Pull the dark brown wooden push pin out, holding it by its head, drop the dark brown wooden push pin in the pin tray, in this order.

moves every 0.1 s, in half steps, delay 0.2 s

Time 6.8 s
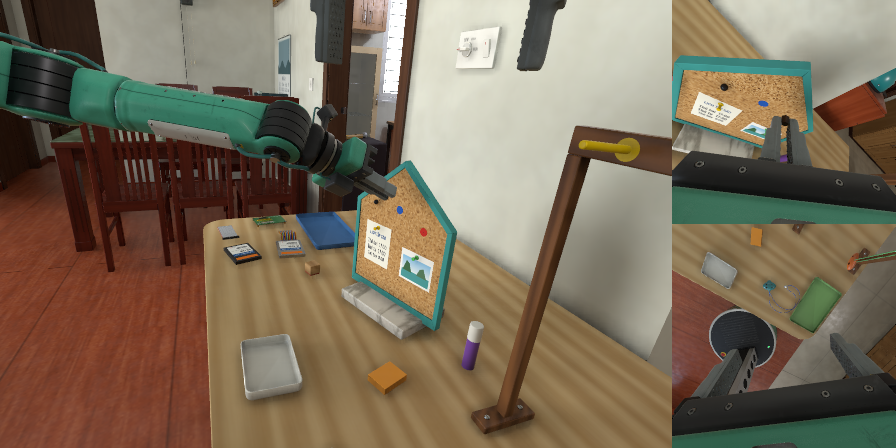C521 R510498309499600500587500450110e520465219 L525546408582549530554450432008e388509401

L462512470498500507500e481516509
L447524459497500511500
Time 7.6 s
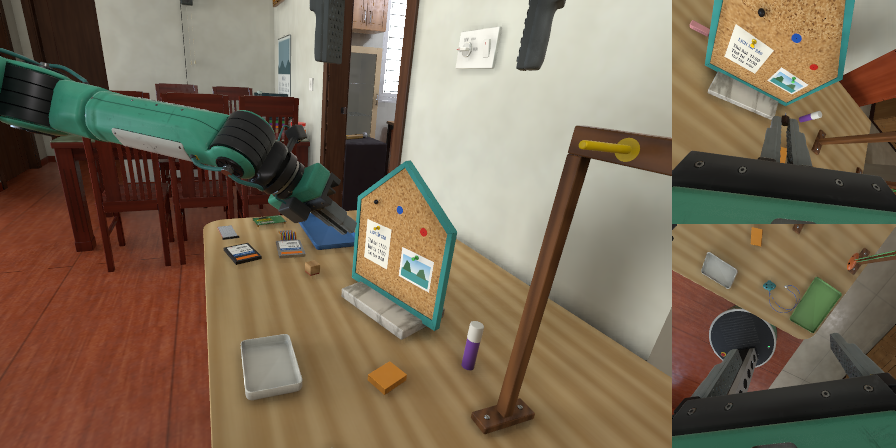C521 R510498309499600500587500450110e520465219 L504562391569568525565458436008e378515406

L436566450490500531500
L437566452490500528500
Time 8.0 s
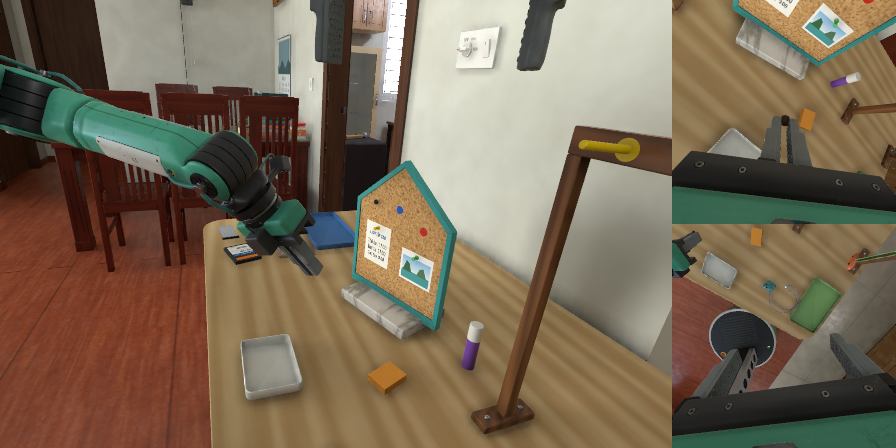C521 R510498309499600500587500450110e520465219 L490576380552583519573468439008e377518405

L448580458492500524500e500536479
L452582462492500521500e500540476
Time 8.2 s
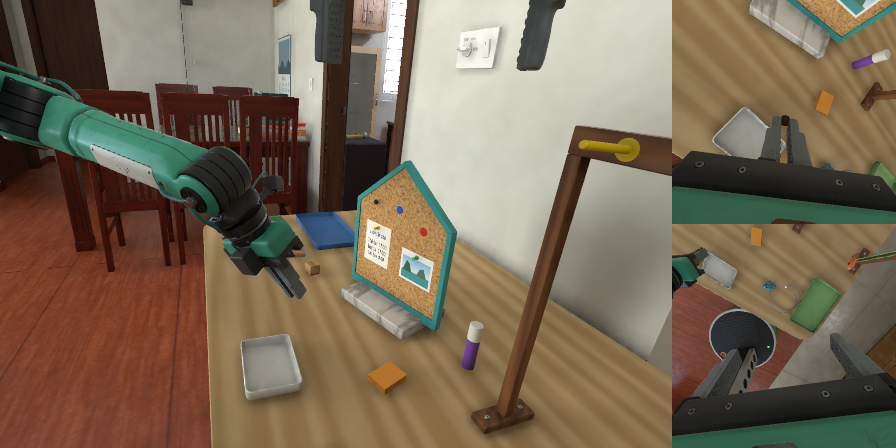C521 R510498309499600500587500450110e520465219 L484585375543589516576474440008e377520404

L462580470495500515500e500538476
L474574480497500508500
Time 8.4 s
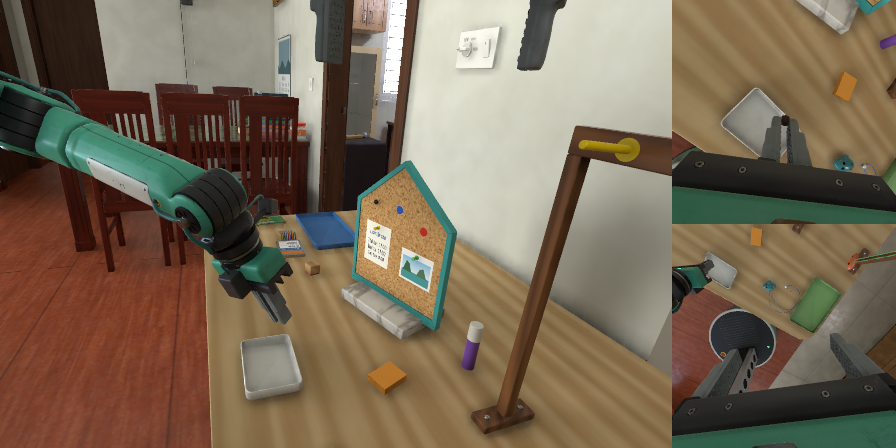C521 R510498309499600500587500450110e520465219 L479594371536592513578478441008e377525402

L485556489498500504500
L493536495
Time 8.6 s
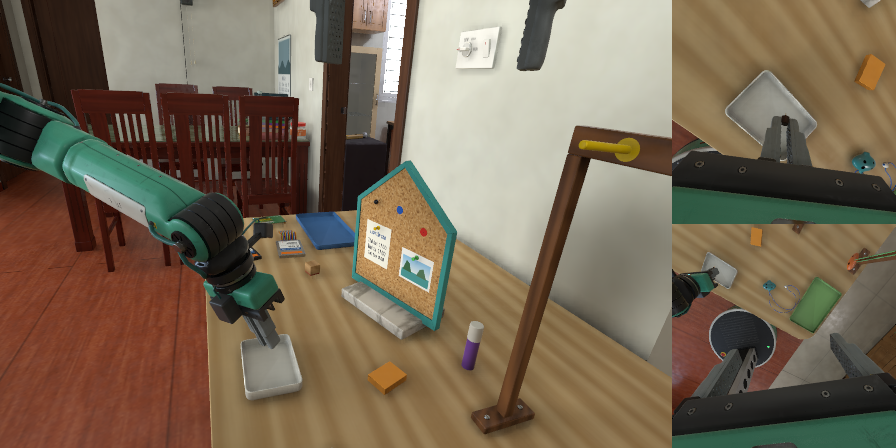C521 R510498309499600500587500450110e520465219 L477603368533594512578480441008e377529399

L497518497
L497508500
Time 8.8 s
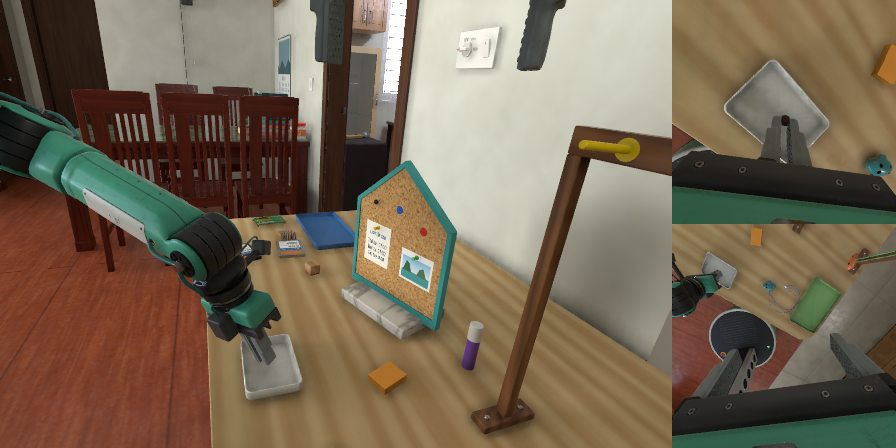C521 R510498309499600500587500450110e520465219 L476607368532594512579481441008e377531398

hold
hold
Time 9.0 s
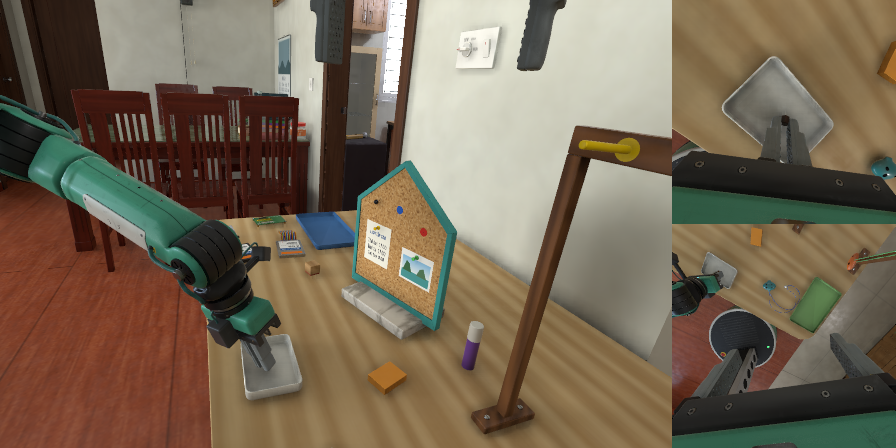C521 R510498309499600500587500450110e520465219 L476608368532594512579481441008e377531397

hold
L499498499500500500516
hold
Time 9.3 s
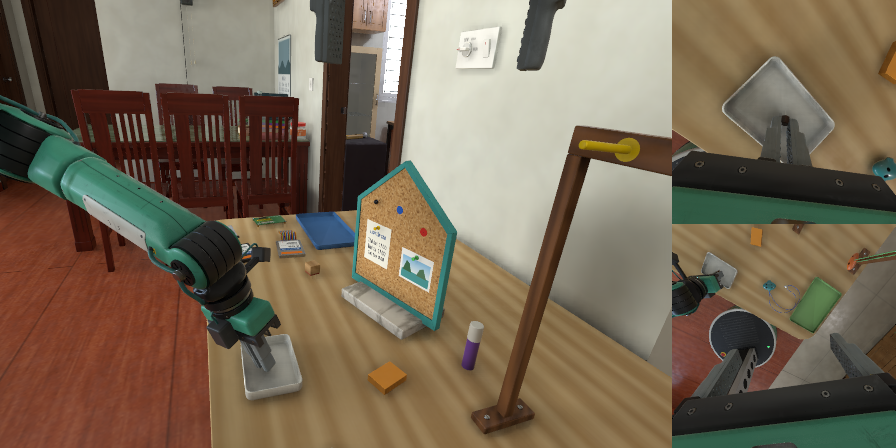C521 R510498309499600500587500450110e520465219 L476608368532594512579481441008e377531397

hold
hold
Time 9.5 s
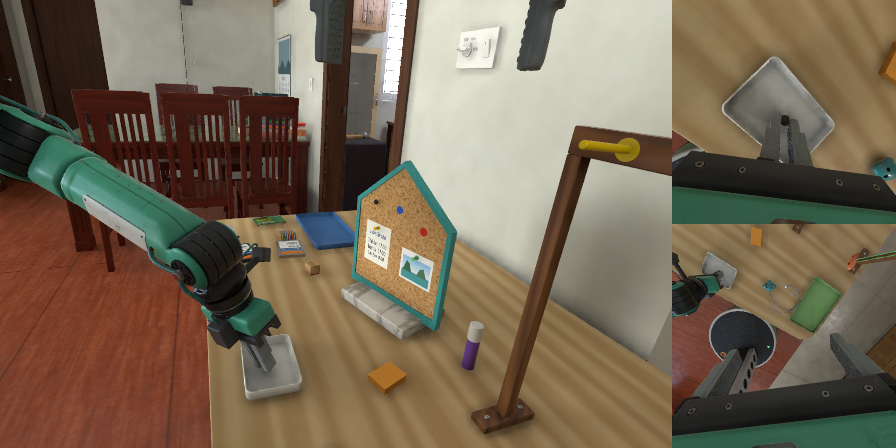C521 R510498309499600499587500450110e520465219 L476608368532594512579481441024e377531397

L496494498
L493486498
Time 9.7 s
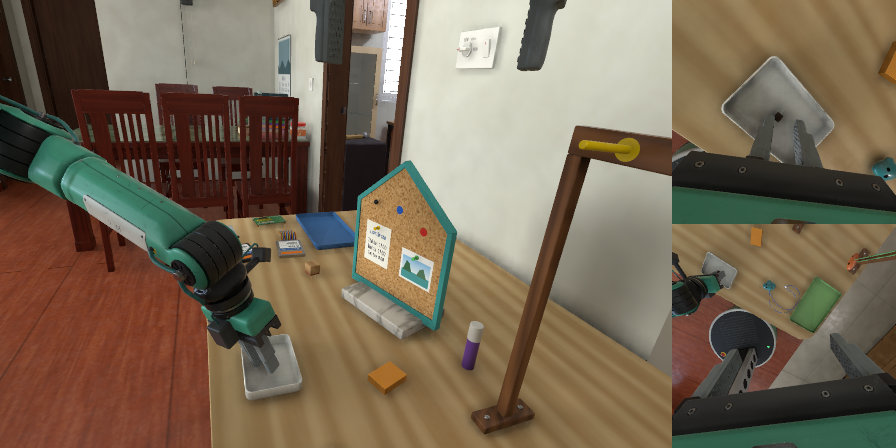C521 R510498309499600500587500450110e520465219 L476608368532594512579481441024e377531397

L489472497
L485456495
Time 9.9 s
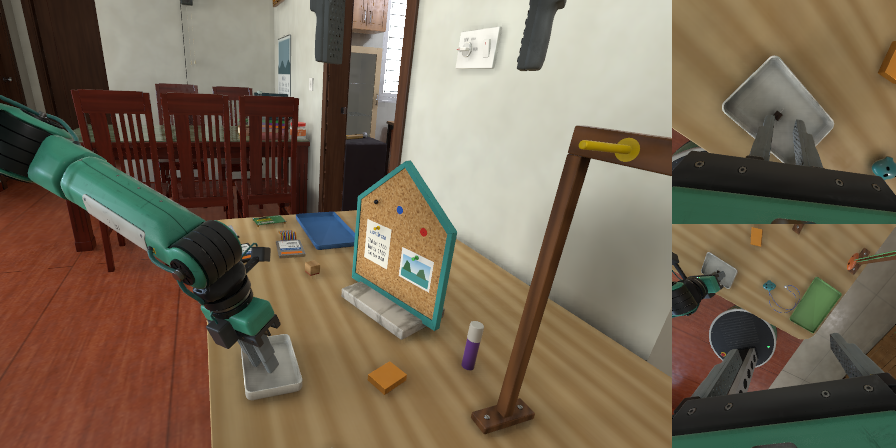C521 R510498309499600500587500450110e520465219 L475607368532594512579481441024e376531398

L479444495
L476434492
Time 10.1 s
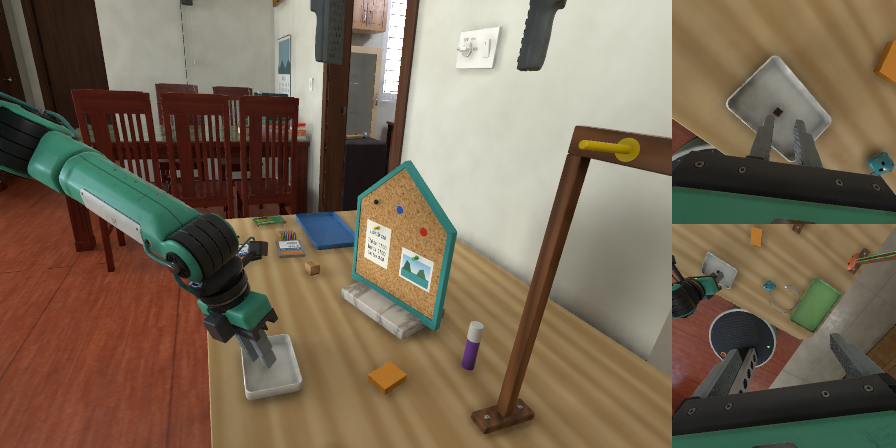C521 R510498309499600500587500450110e520465219 L474603367532594512579481441024e375529400

L476432492
L476438492
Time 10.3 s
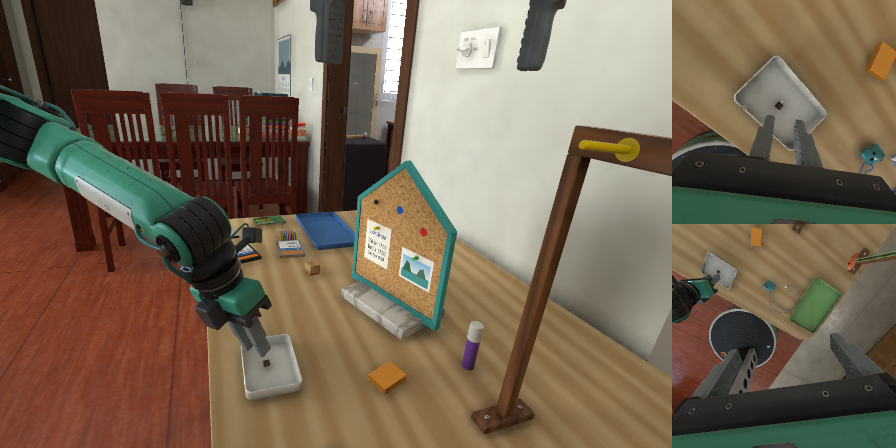C521 R510498309499600500587500450110e520465219 L472596366532594512579481441024e374526403

L482452492e492486512
L487468495
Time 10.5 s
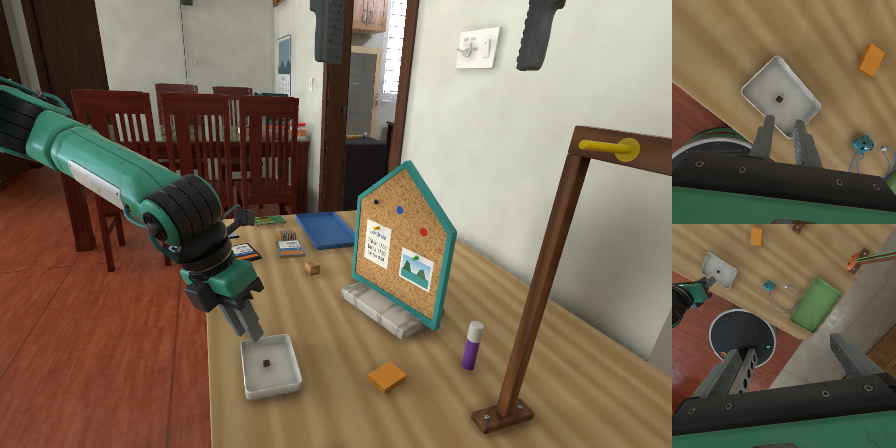C521 R510498309499600500587500450110e520465219 L469589365532594512579481441024e373523406

L492484497
hold
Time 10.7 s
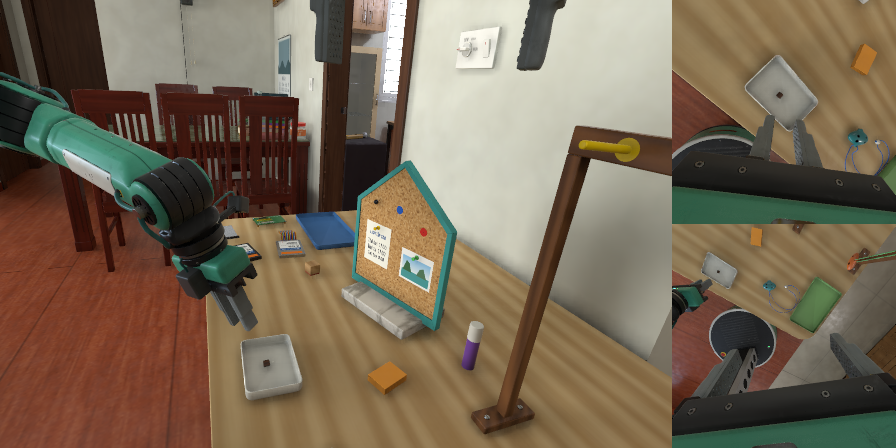C521 R510498309499600500587500450110e520465219 L468586365532594512579481441024e372522406

L499498499
hold
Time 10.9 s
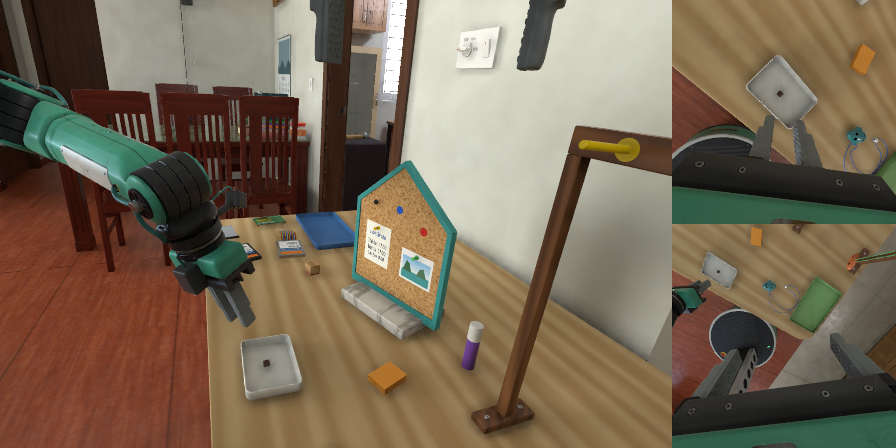C521 R510498309499600500587500450110e520465219 L468585365532594512579481441024e372522407

hold
hold
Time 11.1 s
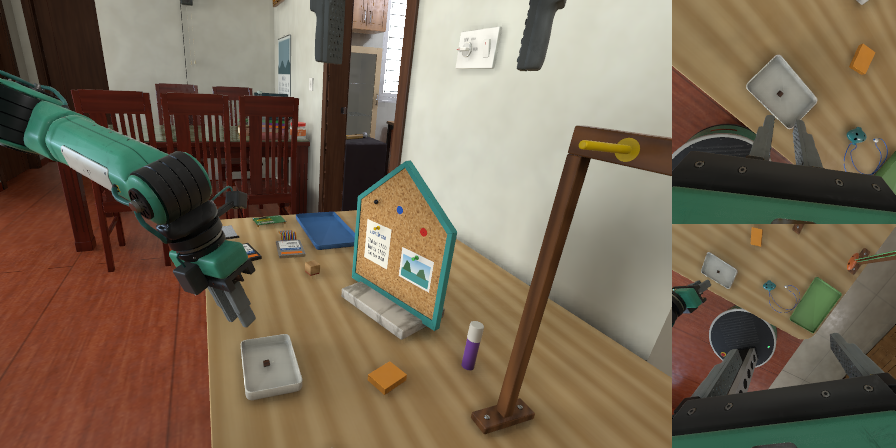C521 R510498309499600500587500450110e520465219 L468585365532594512579481441024e372522407

hold
L497498500
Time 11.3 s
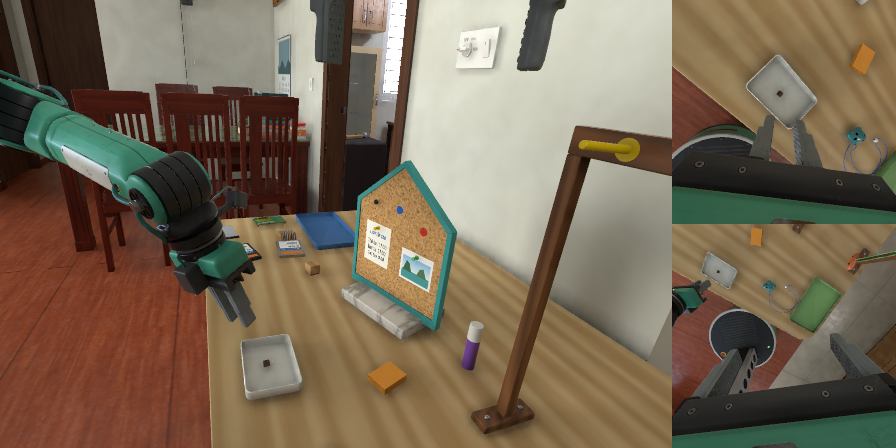C521 R510498309499600500587500450110e520465219 L468585365532594512579481441024e372522407

hold
hold
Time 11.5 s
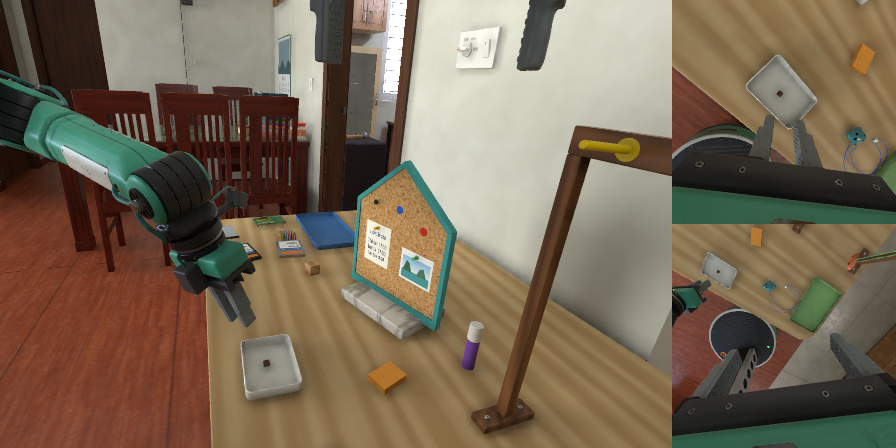C521 R510498309499600500587500450110e520465219 L468585365532594512579481441024e372522407

hold
hold
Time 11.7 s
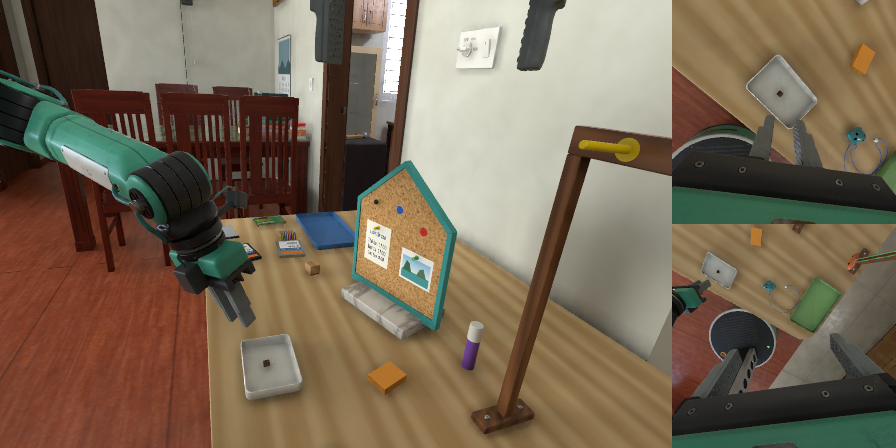C521 R510498309499600499587500450110e520465219 L468585365532594512579481441024e372522407

done
